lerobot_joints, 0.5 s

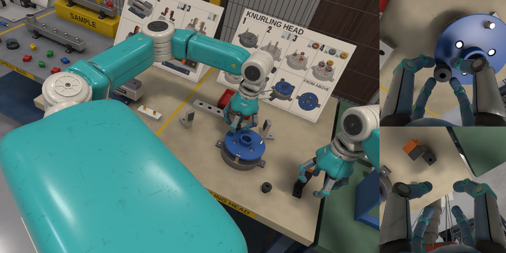R joints 94 56 -69 101 102 -96 -148, 460 -185 135, 0 -1 -100, -83 -56 1, 46, tips 0 -30 123, 30 0 123, 0 30 123, -30 0 123. L joints 91 38 -68 91 -86 95 3, 476 92 92, 1 0 -100, 36 -93 1, 35, tips 0 24 123, 25 0 124, 0 -24 123, -25 0 124. Torso joints 367. Base. Camera -79 -217 681, 52 47 -72, 76 -64 13
{"right_j1.pos": 94.0, "right_j2.pos": 55.7, "right_j3.pos": -69.3, "right_j4.pos": 100.7, "right_j5.pos": 102.4, "right_j6.pos": -95.5, "right_j7.pos": -147.9, "right_grip.pos": 37, "right_thumb_x.pos": 0.0, "right_thumb_y.pos": -29.9, "right_thumb_z.pos": 122.8, "right_index_x.pos": 29.8, "right_index_y.pos": 0.0, "right_index_z.pos": 123.3, "right_middle_x.pos": 0.0, "right_middle_y.pos": 29.9, "right_middle_z.pos": 123.2, "right_ring_x.pos": -29.8, "right_ring_y.pos": 0.0, "right_ring_z.pos": 123.0, "left_j1.pos": 91.0, "left_j2.pos": 38.4, "left_j3.pos": -67.6, "left_j4.pos": 91.2, "left_j5.pos": -86.2, "left_j6.pos": 95.1, "left_j7.pos": 2.7, "left_grip.pos": 28, "left_thumb_x.pos": 0.0, "left_thumb_y.pos": 24.3, "left_thumb_z.pos": 122.9, "left_index_x.pos": 24.7, "left_index_y.pos": 0.0, "left_index_z.pos": 123.6, "left_middle_x.pos": 0.0, "left_middle_y.pos": -24.4, "left_middle_z.pos": 123.2, "left_ring_x.pos": -24.6, "left_ring_y.pos": 0.0, "left_ring_z.pos": 123.6, "t1.pos": 366.8, "forward.pos": 0.0, "left.pos": 0.0, "turn_left.pos": 0.0}

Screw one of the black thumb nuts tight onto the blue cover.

{"right_j1.pos": 94.3, "right_j2.pos": 55.7, "right_j3.pos": -69.2, "right_j4.pos": 100.7, "right_j5.pos": 102.6, "right_j6.pos": -95.7, "right_j7.pos": -147.9, "right_grip.pos": 37, "right_thumb_x.pos": 0.0, "right_thumb_y.pos": -30.0, "right_thumb_z.pos": 122.8, "right_index_x.pos": 29.4, "right_index_y.pos": 0.0, "right_index_z.pos": 123.2, "right_middle_x.pos": 0.0, "right_middle_y.pos": 29.6, "right_middle_z.pos": 123.1, "right_ring_x.pos": -29.9, "right_ring_y.pos": 0.0, "right_ring_z.pos": 122.9, "left_j1.pos": 93.1, "left_j2.pos": 39.3, "left_j3.pos": -70.4, "left_j4.pos": 91.5, "left_j5.pos": -84.1, "left_j6.pos": 92.8, "left_j7.pos": 70.6, "left_grip.pos": 28, "left_thumb_x.pos": 0.0, "left_thumb_y.pos": 24.3, "left_thumb_z.pos": 123.0, "left_index_x.pos": 24.0, "left_index_y.pos": 0.0, "left_index_z.pos": 123.7, "left_middle_x.pos": 0.0, "left_middle_y.pos": -23.8, "left_middle_z.pos": 123.2, "left_ring_x.pos": -24.5, "left_ring_y.pos": 0.0, "left_ring_z.pos": 123.6, "t1.pos": 364.8, "forward.pos": 0.3, "left.pos": 0.0, "turn_left.pos": 0.0}
